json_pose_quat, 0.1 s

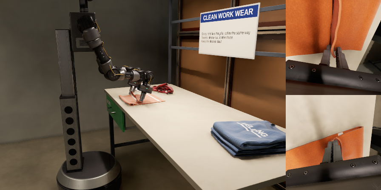R 453 -156 851, -34 -6 -94, -92 -18 34, 3. L 408 103 850, -34 -2 -94, -94 -4 34, 15. Base. Camera 129 -1889 1340, 19 95 -24, 98 -19 -1
{"right": {"position": [0.453, -0.156, 0.851], "rotation": [0.134, 0.761, -0.625, -0.112], "gripper": 0.003}, "left": {"position": [0.408, 0.103, 0.850], "rotation": [0.125, 0.713, -0.680, -0.120], "gripper": 0.015}, "base": [0.000, 0.000, 0.000]}

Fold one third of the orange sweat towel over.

{"right": {"position": [0.452, -0.156, 0.851], "rotation": [0.135, 0.761, -0.624, -0.112], "gripper": 0.024}, "left": {"position": [0.408, 0.102, 0.850], "rotation": [0.126, 0.712, -0.680, -0.120], "gripper": 0.040}}
